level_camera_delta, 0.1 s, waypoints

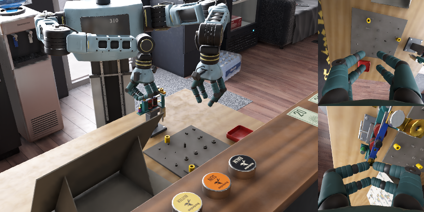R -88 664 1213, -10 98 -18, 87 0 -49, 4, tips 19 -10 108, 19 11 107, -19 6 107, -19 -6 107. L 145 579 1067, 0 100 0, -79 0 62, 24, tips 19 20 131, 19 -20 131, -19 -20 131, -19 20 131. Base. Camera 1639, -1 49 87, 100 3 0

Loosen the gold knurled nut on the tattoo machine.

R511502497500437501496t500502499i500497499m500498499r500502499 L501500499500499500501t500500500i500500500m500500500r500500500 B500500500
